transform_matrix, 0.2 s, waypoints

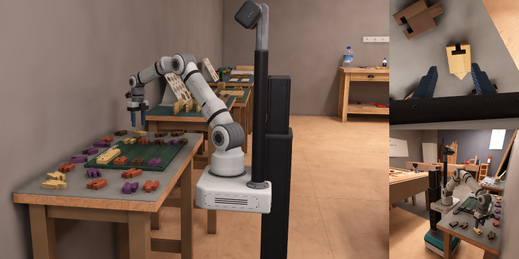R 575 -366 63, 0 1 -100, -51 -86 -1, 54. Base. Camera -129 1768 505, 18 -96 -21, -98 -18 0
matrix: 0.860 -0.510 -0.001 0.575 -0.510 -0.860 0.009 -0.366 -0.005 -0.007 -1.000 0.063; gripper: 0.054
base: 0.000 0.000 0.000

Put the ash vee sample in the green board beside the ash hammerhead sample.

matrix: 0.873 -0.487 -0.002 0.576 -0.487 -0.873 -0.004 -0.379 0.000 0.004 -1.000 0.060
